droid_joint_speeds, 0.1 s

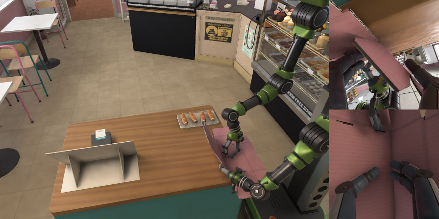R joints -15 5 72 27 -89 -6, 480 -7 33, 37 51 -78, 90 1 43, 18, tips 0 -18 145, 12 18 146, -12 18 147. L joints 12 21 25 -80 68 -81, 518 87 39, -3 -88 -48, 91 -23 36, 75, tips 0 49 145, 12 -41 146, -12 -45 147. Torso joints 781. Base. Camera 943 877 1123, -9 -78 -62, -99 15 -4

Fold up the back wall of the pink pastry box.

[-0.06, -0.40, 0.68, -0.05, -0.06, 0.11, 0.85, 0.000, 0.000, 0.000, 0.000, 0.000, 0.000, 0.000, 0.000, 0.000, -0.04, -0.18, 0.31, -0.09, -0.12, 0.01, 0.32, 0.000, 0.000, 0.000, 0.000, -0.010, -0.005, 0.000, 0.000, 0.000, 0.000, 0.000, 0.000, 0.00]
